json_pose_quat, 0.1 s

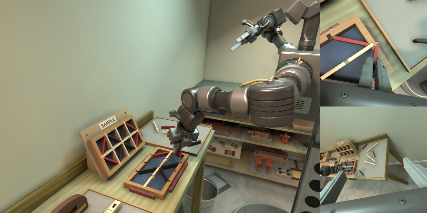R 391 -108 452, 56 60 -58, 42 -80 -42, 110. L 407 498 54, 35 -26 -90, -59 -80 0, 6. Camera 32 1214 509, 52 -79 -32, -83 -55 2
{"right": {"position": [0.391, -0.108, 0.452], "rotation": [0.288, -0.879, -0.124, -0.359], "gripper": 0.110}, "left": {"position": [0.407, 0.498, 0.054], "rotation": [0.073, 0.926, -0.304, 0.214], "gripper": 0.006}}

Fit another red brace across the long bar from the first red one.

{"right": {"position": [0.392, -0.109, 0.452]}, "left": {"position": [0.408, 0.508, 0.047], "rotation": [0.069, 0.927, -0.298, 0.216], "gripper": 0.000}}
